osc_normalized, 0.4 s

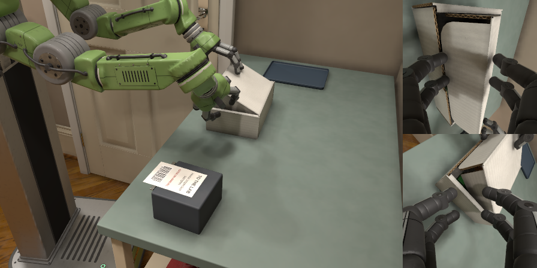R 559 -104 114, 18 72 -67, 71 38 59, 32, tips 18 -24 146, 18 24 146, -18 24 146, -18 -24 147. L 570 81 110, 69 -16 -71, 69 -16 70, 60, tips 19 38 147, 18 -38 146, -18 -38 146, -18 37 146. Base. Camera 621 -980 597, -11 83 -55, 99 13 0

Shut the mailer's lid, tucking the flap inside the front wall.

[-0.047, -0.169, 0.166, -0.119, 0.035, -0.161, 0.65, 0.000, 0.024, 0.001, 0.000, -0.031, -0.004, 0.000, -0.033, 0.002, 0.000, 0.032, 0.000, 0.049, -0.008, -0.012, 0.063, 0.277, 0.003, -0.17, 0.000, 0.000, 0.000, 0.000, 0.000, 0.000, 0.000, 0.000, 0.000, 0.000, 0.000, 0.000, 0.000, 0.000, 0.000]
